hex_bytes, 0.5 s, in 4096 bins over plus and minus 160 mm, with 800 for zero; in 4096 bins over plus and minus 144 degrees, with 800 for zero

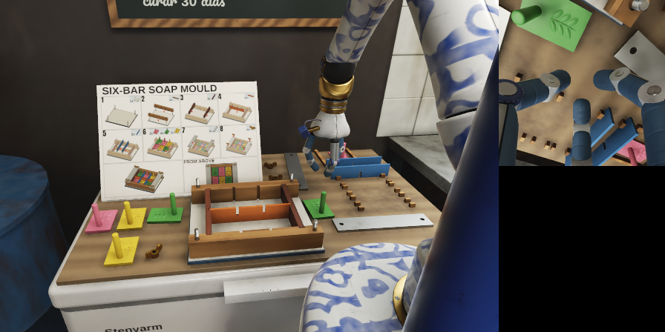R 192 383 732, -1 100 -1, -12 1 99, 25, tips 0 -21 146, 18 11 146, -18 10 146. Base. Camera 1336, 0 46 89, 100 -1 0

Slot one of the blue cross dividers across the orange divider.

398BED8367FA8007F9D1D800800800800800800800800800800800800
